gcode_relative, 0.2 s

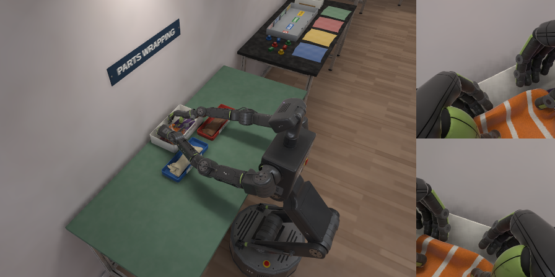R 797 -57 51, 38 49 -78, 89 5 46, 27, tips 15 26 124, 21 68 126, 4 68 125, -12 68 122, -28 70 109. L 787 24 46, 38 -34 -86, -91 4 -42, 28, tips 15 -26 124, 21 -68 125, 4 -68 125, -12 -68 121, -28 -70 109. Base. Camera -171 995 1407, 38 -57 -73, -84 -54 -1

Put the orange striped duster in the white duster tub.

T1 G91 G1 X0.5 Y0.1 Z3.0 A0.0 B-0.4 C0.0 S30.8
T1 M100 (thumb) 0.0 -2.0 0.0
T1 M100 (index) 0.0 2.1 0.0
T1 M100 (middle) 0.0 1.3 0.0
T1 M100 (ring) 0.0 2.5 0.4
T1 M100 (little) -0.1 1.9 0.0
T2 G91 G1 X1.7 Y0.0 Z2.2 A0.0 B0.0 C0.0 S34.6
T2 M100 (thumb) 0.0 4.1 0.0
T2 M100 (index) 0.0 -4.1 0.0
T2 M100 (middle) 0.0 -4.1 0.0
T2 M100 (ring) 0.0 -3.9 0.0
T2 M100 (little) -0.1 -3.9 0.0
